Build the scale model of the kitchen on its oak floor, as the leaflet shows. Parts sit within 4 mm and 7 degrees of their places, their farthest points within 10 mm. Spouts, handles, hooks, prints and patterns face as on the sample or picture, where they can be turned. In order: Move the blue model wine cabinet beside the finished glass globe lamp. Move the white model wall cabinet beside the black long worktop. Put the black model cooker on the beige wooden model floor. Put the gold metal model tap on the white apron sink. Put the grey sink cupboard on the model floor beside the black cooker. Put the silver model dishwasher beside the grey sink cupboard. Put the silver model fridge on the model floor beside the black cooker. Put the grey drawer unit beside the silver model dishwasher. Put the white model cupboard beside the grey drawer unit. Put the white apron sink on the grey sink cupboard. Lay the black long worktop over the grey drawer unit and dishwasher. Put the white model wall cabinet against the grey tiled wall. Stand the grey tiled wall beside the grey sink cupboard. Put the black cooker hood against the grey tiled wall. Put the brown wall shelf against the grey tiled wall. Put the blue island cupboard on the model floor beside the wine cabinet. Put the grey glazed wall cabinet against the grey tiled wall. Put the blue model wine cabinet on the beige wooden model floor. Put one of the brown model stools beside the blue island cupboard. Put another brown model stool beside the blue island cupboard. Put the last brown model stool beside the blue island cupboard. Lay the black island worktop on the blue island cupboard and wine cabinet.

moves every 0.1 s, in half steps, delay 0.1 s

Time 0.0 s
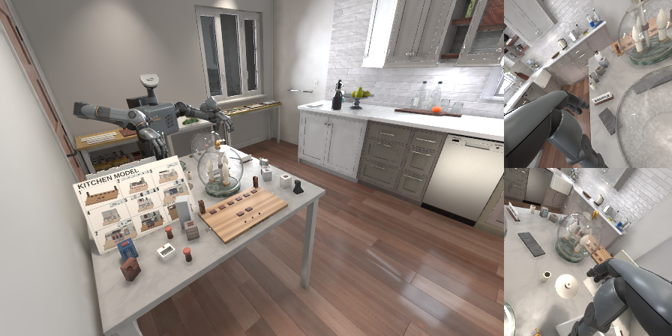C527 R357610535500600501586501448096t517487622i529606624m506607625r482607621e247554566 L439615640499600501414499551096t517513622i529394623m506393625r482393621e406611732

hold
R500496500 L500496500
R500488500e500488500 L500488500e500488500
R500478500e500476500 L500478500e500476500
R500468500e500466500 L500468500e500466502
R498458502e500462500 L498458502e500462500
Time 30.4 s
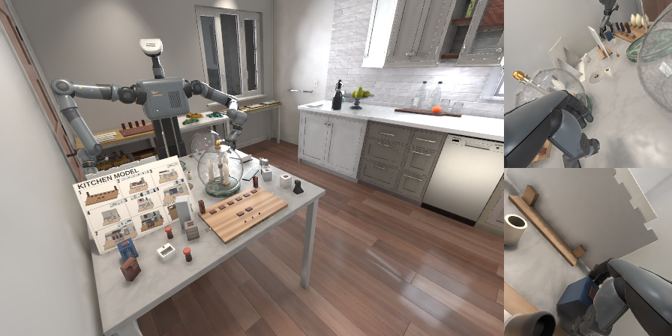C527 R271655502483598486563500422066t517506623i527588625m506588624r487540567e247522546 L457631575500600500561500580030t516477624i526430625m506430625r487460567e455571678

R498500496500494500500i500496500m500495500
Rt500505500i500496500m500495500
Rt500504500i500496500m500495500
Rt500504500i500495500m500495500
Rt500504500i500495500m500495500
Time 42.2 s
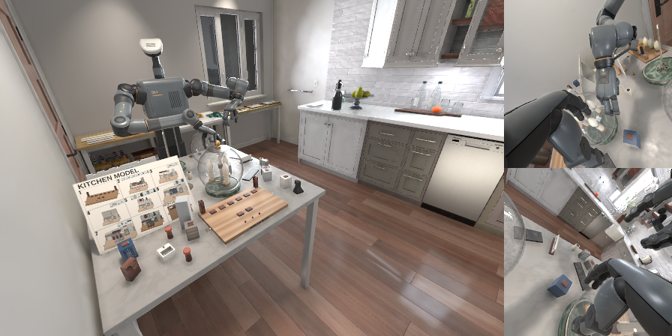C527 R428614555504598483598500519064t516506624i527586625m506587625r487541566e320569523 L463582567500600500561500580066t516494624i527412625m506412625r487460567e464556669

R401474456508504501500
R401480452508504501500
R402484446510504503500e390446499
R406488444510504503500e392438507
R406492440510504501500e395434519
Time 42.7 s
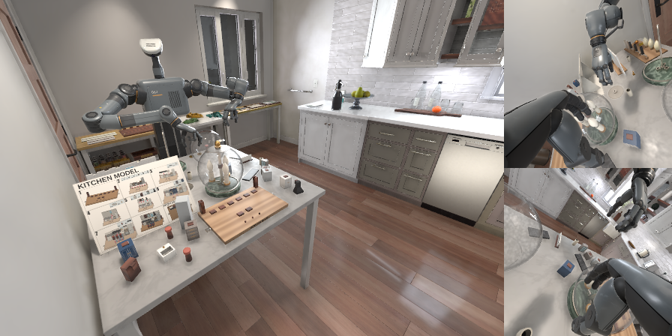C527 R402607543503599490599499516064t516506624i527586625m506587625r487541566e290559520 L463582567500600500561500580066t516494624i527412625m506412625r487460567e464556669

R408494436510504501500e403428526
R412498431508504501500e418426531
R413500429508504503500
R417504427510504503500
R421508425510504501500
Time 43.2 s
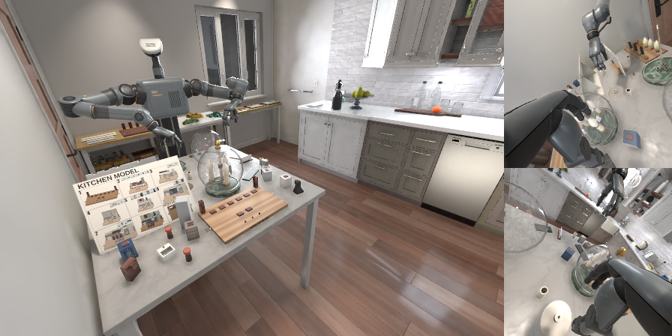C527 R377605525502600499599499512064t516506624i527586625m506587625r487541566e265540527 L463582567500600500561500580066t516494624i527412625m506412625r487460567e464556669

R423510421510504501500
R427514418510504503500
R431518416508504503500
R433522416508504501500
R436530414508504501500
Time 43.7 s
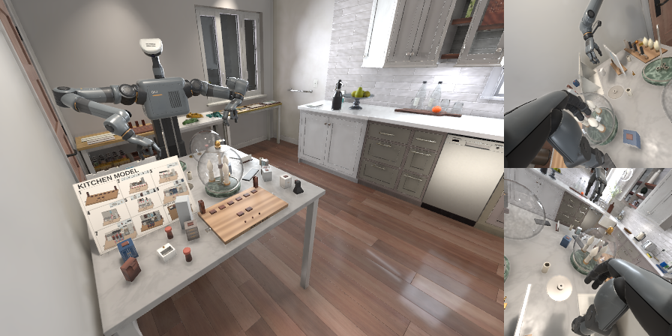C527 R356608503501600507600499508064t516506624i527586625m506587625r487541566e257531533 L463582567500600500561500580066t516494624i527412625m506412625r487460567e464556669

R442538413508502501500
R449550417508502503500
R453560423506504504500e527546478
R464572436504502502500e533548478 Le502494500
R475576449504502502500
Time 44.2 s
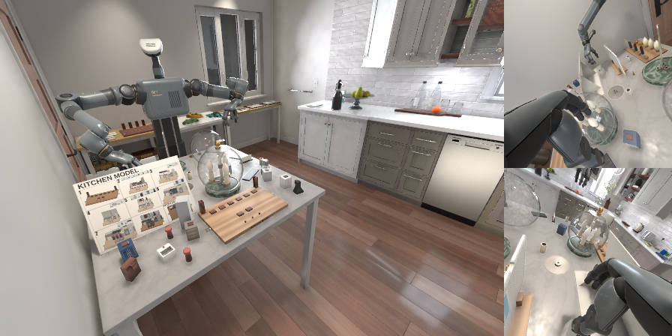C527 R341620481500599515600500504064t516506624i527586625m506587625r487541566e261540529 L463582567500600500561500580066t516494624i527412625m506412625r487460567e464556669

R484568469
R493552486
R498532496
R498518498
R500508500
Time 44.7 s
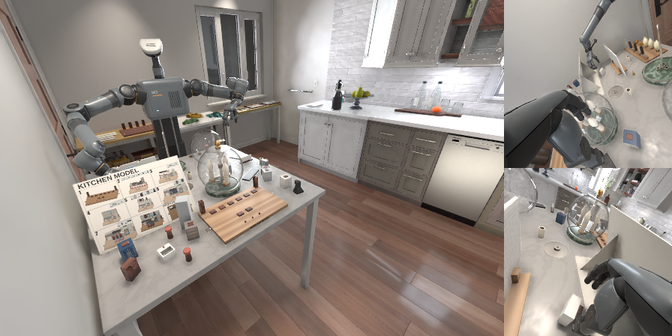C527 R337636473499598517600500504064t516506624i527586625m506587625r487541566e268551526 L463582567500600500561500580066t516494624i527412625m506412625r487460567e464555669

R500504500
hold
hold
hold
R500520504
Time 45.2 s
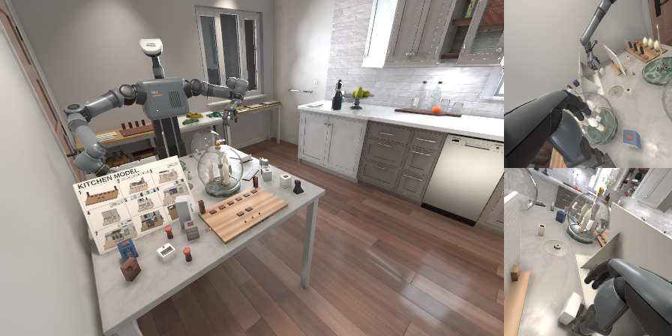C527 R337638473499599517600500504064t516506624i527586625m506587625r487541566e269552526 L463582567500600500561500580066t516494624i527412625m506412625r487460567e464555669

R500542506
R501552508
R502550506
R501542508
R500530506
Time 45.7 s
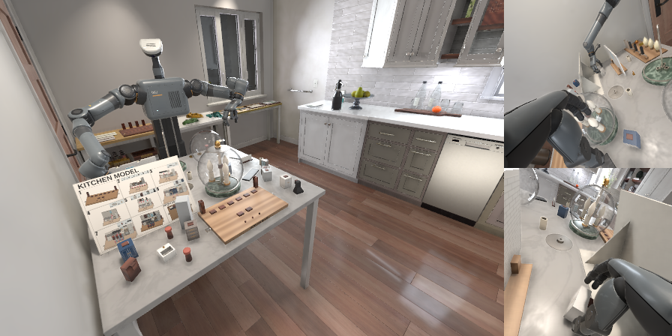C527 R338648474499599517600500504064t516506624i527586625m506587625r487541566e271558526 L463582567500600500561500580066t516494624i527412625m506412625r487460567e464555669

R500516504
R500508502
hold
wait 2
Rt500505500i500495500m500495500
hold
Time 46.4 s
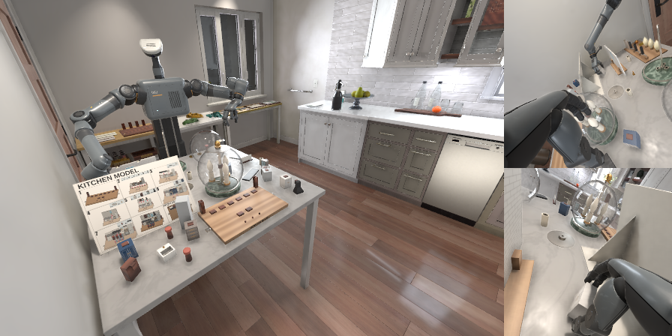C527 R338653475499599517600500504064t516506624i527586625m506587625r487541566e272560526 L463582567500600500561500580066t516494624i527412625m506412625r487460567e464555669

Rt500505500i500495500m500495500
Rt500504500i500495500m500495500
Rt500504500i500495500m500495500
Rt500504500i500495500m500495500
Rt500504500i500495500m500495500
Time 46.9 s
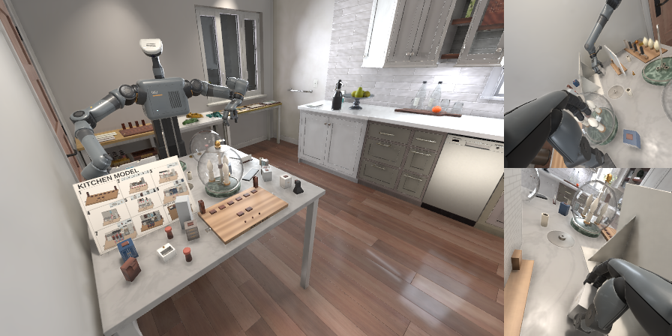C527 R338653475499599517600500504049t517513624i526578625m506579625r487541566e272560526 L463582567500600500561500580066t516494624i527412625m506412625r487460567e464555669

Rt500504500i500495500m500495500
Rt500499500i500499500m500498500
Rt501507499i500498499m500498499
Rt501514498i500495499m500495498r500500497
Rt501520497i499492499m500492498
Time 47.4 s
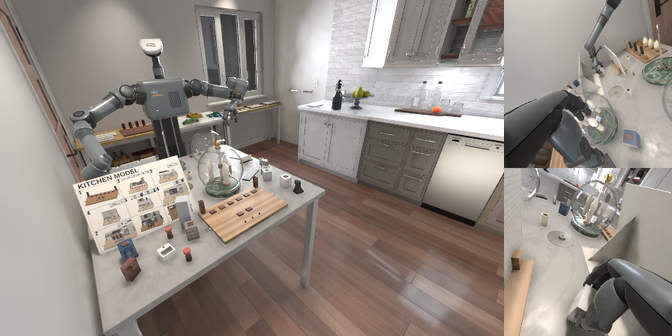C527 R338652475499599517600500504043t517516623i526575624m506575625r487541566e272560526 L463582567500600500561500580066t516494624i527412625m506412625r487460567e464555669

Rt501518497i499491499m500492498r500500497
Rt501519497i499489499m500490498r500500497
Rt502518497i499489498r500500497
Ri499490498r500500497
Rr500500497
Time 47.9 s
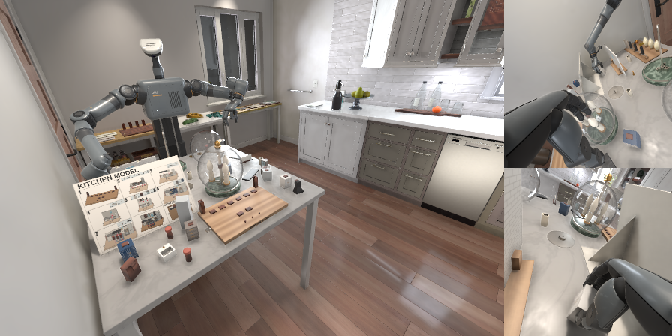C527 R338652475499599517600500504041t516517623i526574625m506574625r487541561e272560526 L463582567500600500561500580066t516494624i527412625m506412625r487460567e464555669

R500488500
R500468500m500491497r500501498e490474497
R500444500
R504426504500496498500
R509414509498492498500r500501499
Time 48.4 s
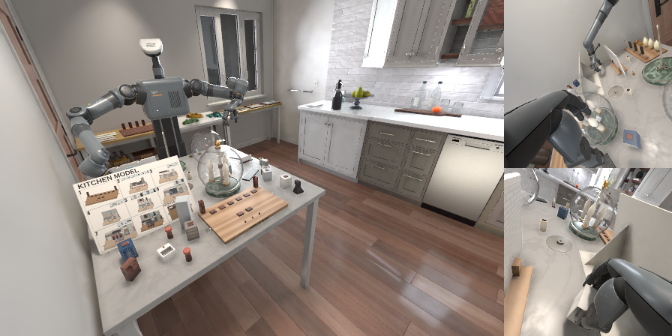C527 R338644475499599517600500504041t516517624i526574625m506574625r487541558e270555526 L463582566500600500561500580066t516494624i527412625m506412625r487460567e464555669

R513406513498488498500
R517404517498482498500
R521406519496478496500e490454501
R525406522496476496500
R528408524496474496500
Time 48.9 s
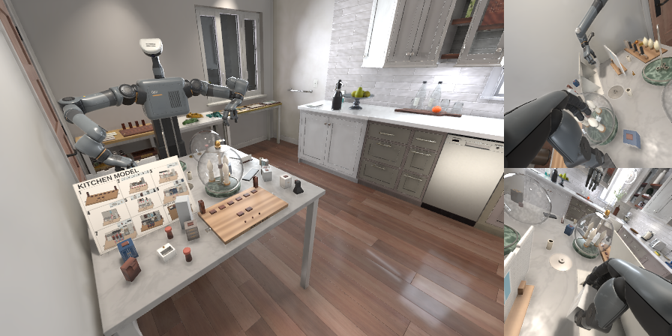C527 R342618479500599513598498520041t516517624i526574625m506574625r486542557e264543527 L463582567500600500561500580066t516494624i527412625m506412625r487460567e464555669

R528410526496472496500
R528410526494472498500
R532410528494470498500
R532414528496470498500
R532418528496470498500
